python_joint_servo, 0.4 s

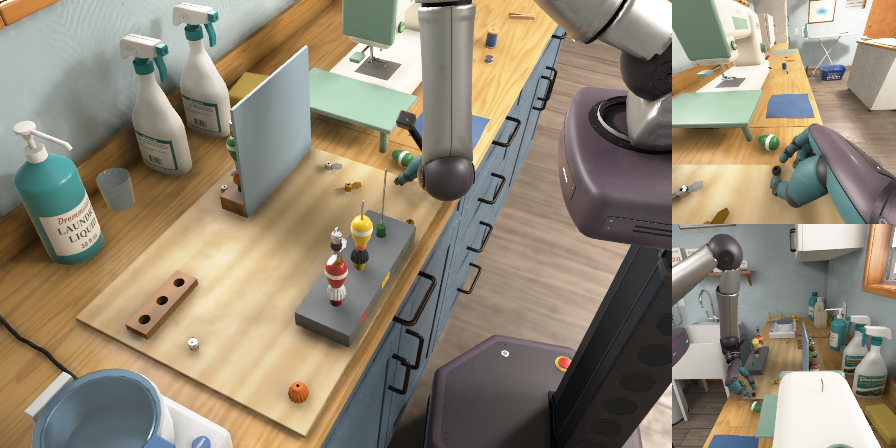R joints 5 64 24 125 84 -74 60, 388 -75 911, 56 -32 -77, -50 -87 0, 13, tips 16 27 124, 16 65 125, 6 44 73, -10 40 66, -21 39 59. Torso joints 815. Base. Camera 338 780 1608, 15 -70 -70, -98 -22 0
arm.servo_j([0.088, 1.115, 0.420, 2.184, 1.470, -1.296, 1.046])
arm.gripper.move(0.013)
arm.move_thumb(0.016, 0.027, 0.124)
arm.move_index(0.016, 0.065, 0.125)
arm.move_middle(0.006, 0.044, 0.073)
arm.move_ring(-0.010, 0.040, 0.066)
arm.move_little(-0.021, 0.039, 0.059)
torso.move(0.815)
base.move(0.000, 0.000, 0.000)

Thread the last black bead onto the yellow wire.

arm.servo_j([0.093, 1.134, 0.405, 2.161, 1.454, -1.287, 1.037])
arm.gripper.move(0.012)
arm.move_thumb(0.015, 0.027, 0.124)
arm.move_index(0.015, 0.066, 0.125)
arm.move_middle(0.006, 0.044, 0.074)
arm.move_ring(-0.010, 0.041, 0.066)
arm.move_little(-0.021, 0.039, 0.060)
